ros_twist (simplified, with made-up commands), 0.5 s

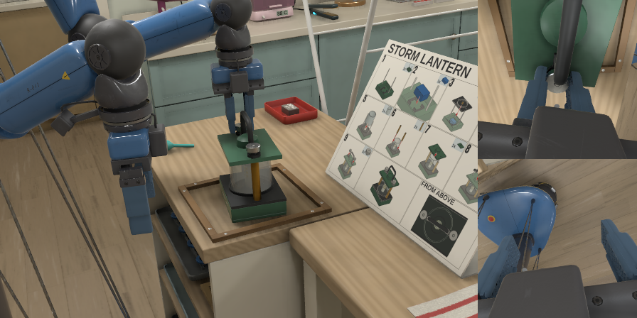R 312 -334 160, 1 0 -100, 0 -100 0, 94. L 484 -3 143, 0 -1 -100, -100 -2 0, 24. Base. Camera 404 -1068 539, 6 91 -40, 99 -10 -8

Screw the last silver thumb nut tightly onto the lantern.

right_twist: {linear: {x: 0.000, y: 0.000, z: 0.000}, angular: {x: 0.00, y: 0.00, z: 0.00}}
right_gripper: {position: 0.094}
left_twist: {linear: {x: 0.001, y: 0.000, z: 0.000}, angular: {x: 0.00, y: 0.00, z: -0.06}}
left_gripper: {position: 0.038}
cmd_vel: {linear: {x: 0.000, y: 0.000}, angular: {z: 0.000}}
